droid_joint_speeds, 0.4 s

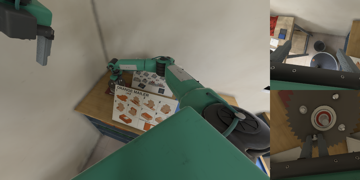R joints 77 27 -92 67 -98 79 9, 719 -200 118, 0 -1 -100, 52 -86 1, 14. L joints 151 15 -105 106 133 -115 -66, 380 100 618, 10 59 -80, 64 -66 -40, 110. Torso joints 806. Base. Head -30 49. Camera 124 -40 714, 57 -33 -75, -50 -87 0

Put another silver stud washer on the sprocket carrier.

[0.02, 0.12, -0.06, 0.20, 0.02, -0.03, 0.08, 0.92, 0.00, 0.00, 0.00, 0.01, 0.00, 0.00, 0.00, 0.00, 0.002, 0.000, 0.000, 0.000, 0.00, 0.00]
